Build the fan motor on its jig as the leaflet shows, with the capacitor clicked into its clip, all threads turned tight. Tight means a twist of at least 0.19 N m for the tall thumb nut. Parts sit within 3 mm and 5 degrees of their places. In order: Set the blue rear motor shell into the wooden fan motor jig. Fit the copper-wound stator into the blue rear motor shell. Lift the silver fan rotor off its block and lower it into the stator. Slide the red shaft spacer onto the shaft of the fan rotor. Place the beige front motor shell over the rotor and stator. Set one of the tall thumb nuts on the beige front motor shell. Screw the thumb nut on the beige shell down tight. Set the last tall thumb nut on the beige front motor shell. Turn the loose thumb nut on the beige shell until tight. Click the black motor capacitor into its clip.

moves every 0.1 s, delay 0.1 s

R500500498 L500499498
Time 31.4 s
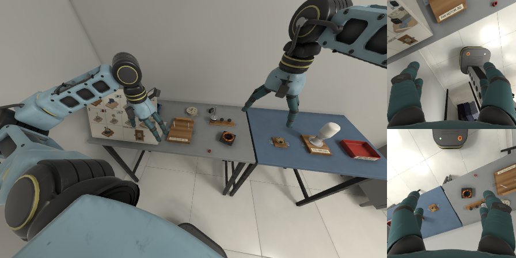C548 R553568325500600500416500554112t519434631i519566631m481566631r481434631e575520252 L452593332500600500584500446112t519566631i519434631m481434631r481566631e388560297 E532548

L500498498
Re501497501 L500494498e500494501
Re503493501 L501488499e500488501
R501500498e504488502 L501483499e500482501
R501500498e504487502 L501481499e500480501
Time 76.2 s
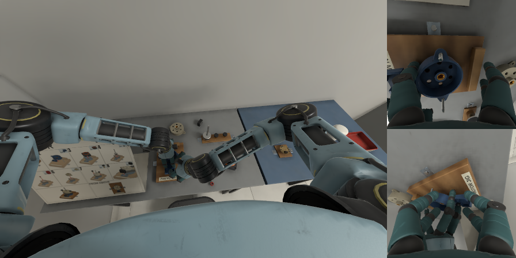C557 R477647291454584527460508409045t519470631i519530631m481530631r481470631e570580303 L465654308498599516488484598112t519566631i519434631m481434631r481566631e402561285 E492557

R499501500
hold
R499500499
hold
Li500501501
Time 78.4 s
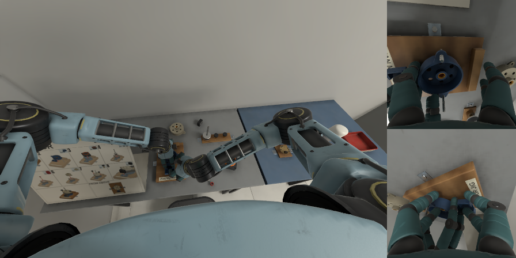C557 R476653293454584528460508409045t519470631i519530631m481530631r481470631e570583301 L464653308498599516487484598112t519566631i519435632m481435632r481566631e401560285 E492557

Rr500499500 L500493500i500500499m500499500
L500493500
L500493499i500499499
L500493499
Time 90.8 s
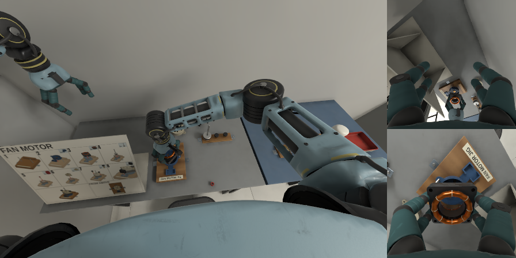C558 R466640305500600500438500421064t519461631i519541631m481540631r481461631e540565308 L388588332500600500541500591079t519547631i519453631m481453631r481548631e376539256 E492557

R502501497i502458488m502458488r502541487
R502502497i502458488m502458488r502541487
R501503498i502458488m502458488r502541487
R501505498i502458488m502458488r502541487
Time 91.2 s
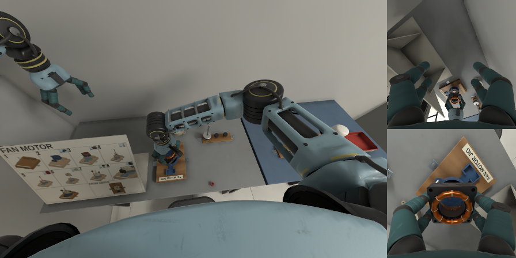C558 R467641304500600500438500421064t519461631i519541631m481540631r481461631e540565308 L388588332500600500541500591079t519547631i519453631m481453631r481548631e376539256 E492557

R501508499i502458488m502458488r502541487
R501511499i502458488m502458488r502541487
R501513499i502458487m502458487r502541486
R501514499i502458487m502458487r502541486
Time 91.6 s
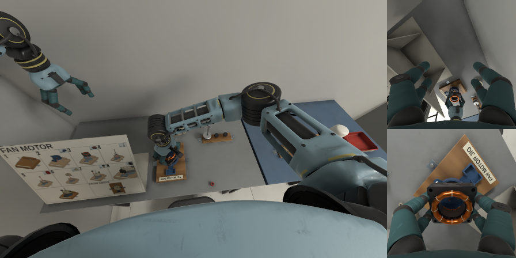C558 R466645304500600500438500421064t519461631i519541631m481540631r481461631e540567308 L388588332500600500541500591079t519547631i519453631m481453631r481548631e376539256 E492557

R501513499i502458488m502458488r502541487
R502511499i502457487m502458487r502541487
R501507498i502457487m502458487r502541487
Ri502457488m502458488r502541487
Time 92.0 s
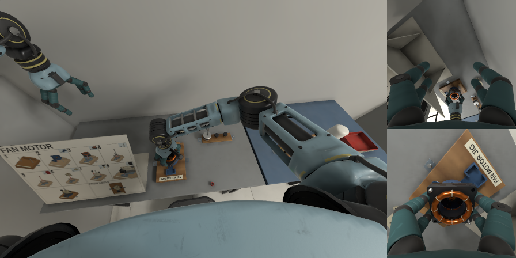C558 R467650304500600500438500421064t519461631i519541631m481540631r481461631e539570307 L388588332500600500541500591079t519547631i519453631m481453631r481548631e376539256 E492557

R501499499i502458488m502458488r502541487
Ri502458488m502458488r502541487
Ri502457488m502458488r502541487
Ri502457488m502458488r502541487
R501500499t499520497i502467493m502467493r502532492
Rt500507499i501488499m501488499r501511499
Rt500499500i500501500m500501500r500499500
Rt500497500i500503500m500503500r500497500
Rt500496500i500505500m500505500r500496500
Rt499489500i500510500m500510500r500490500
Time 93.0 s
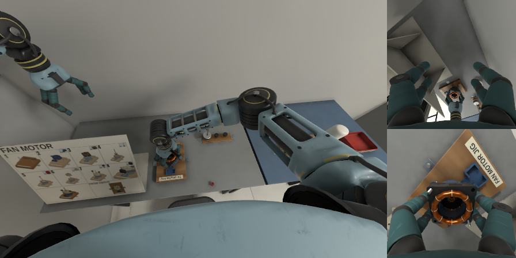C558 R466650304500600500438500421068t519459631i519543631m481543631r481459631e539570307 L387588332500600500541500591079t519547631i519453631m481453631r481548631e376539256 E492557

Rt499489500i500510500m500510500r500489500
Rt499494500i500504500m500505500r500493500
Rm500501500r500498500
hold
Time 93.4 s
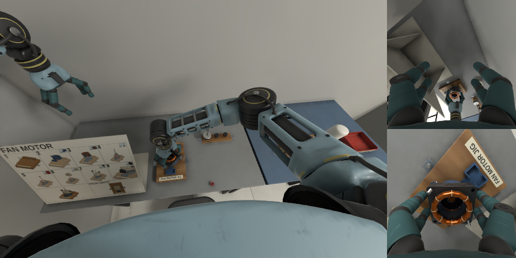C558 R466650304500600500438500421086t518449631i519551631m481551631r481449631e539570307 L387588332500600500541500591079t519547631i519453631m481453631r481548631e376539256 E492557

R501496499m500499500
R501483499
R503468500500499501500t500507501i500494500m500495500r500506500
R510455505500494501500t500513501i500488500m500489500r500512500
R520452511500487500500t500513500m500489500
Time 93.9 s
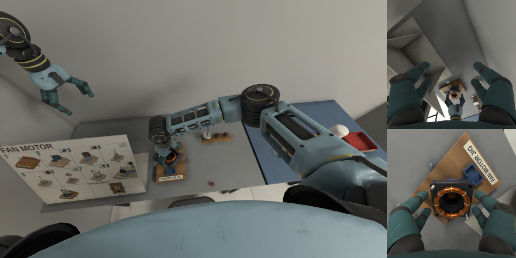C558 R467642304499600500440499420076t518455631i519546631m481547631r481454631e541566308 L388588332500600500541500591079t519547631i519453631m481453631r481548631e376539256 E492557

R528458517500481500500t500511500i500488500m500489500r500512500
R534469520500478499500t500511500i500488500m500489500r500512500
R536477521500476499500t500512500i500488500m500488500r500512500
R537481522500476499500t500512500i500488500m500488500r500512500
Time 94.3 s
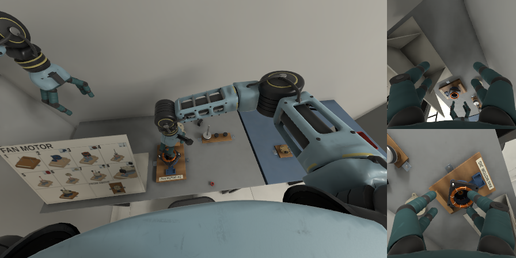C558 R475632310499600500456500410051t518467631i519535631m481536631r481466631e549560310 L387588332500600500541500591079t519547631i519453631m481453631r481548631e376539256 E492557

R537482522500475499500t500513500i500488500m500488500r500512500
R536483522500475500500t500506500i500488500m500487500r500512500
R537484522500475500500t500506500i500494500m500492500r500506500
R537483522500475500500i500494500m500494500r500506500
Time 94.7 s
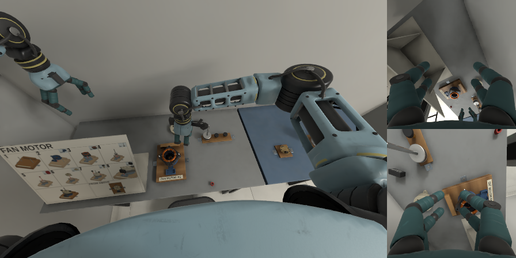C558 R488625318499600500486500401024t518480631i519520631m481521631r481480631e563555310 L387588332500600500541500591079t519547631i519453631m481453631r481548631e376539256 E492557

R537483522500475499500t500505499i500495499m500495499r500505499
R537483522500475499500t500512496i500483494m500483494r500517494
R536484522500475499500t500501500i500499500m500498500r500501500
R535487522501476500500
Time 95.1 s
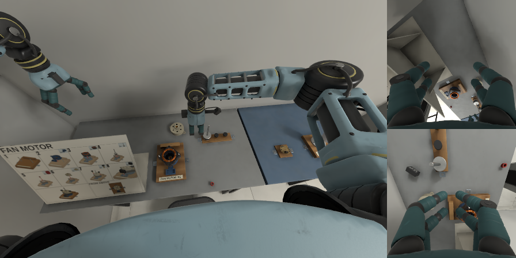C558 R500620326500600499515500401005t518489629i519510629m481511629r481490629e574552308 L387588332500600500541500591079t519547631i519453631m481453631r481548631e376539256 E492557

R531496519501479500500t500494502
R525506515501484500500
R516512509500490499500e506501498
R508513504
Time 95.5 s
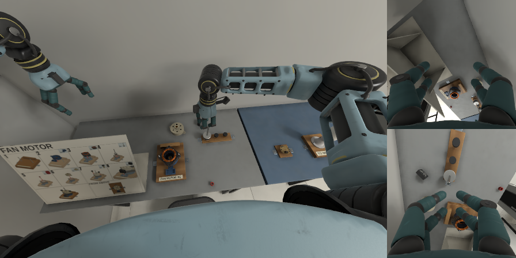C558 R508620331499600500535500406018t518483631i519517631m481516631r481483631e580552306 L387588332500600500541500591079t519547631i519453631m481453631r481548631e376539256 E492557

R503509500
hold
R501502499
hold
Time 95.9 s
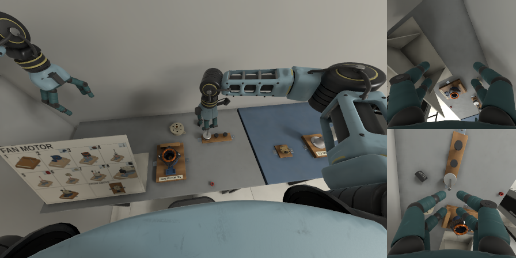C558 R509623332500600500536500407018t518483631i519517631m481517631r481483631e580552306 L387588332500600500541500591079t519547631i519453631m481453631r481548631e376539256 E492557

hold
R501500499
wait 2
R501502500
R501505501
R501507502 L501499499
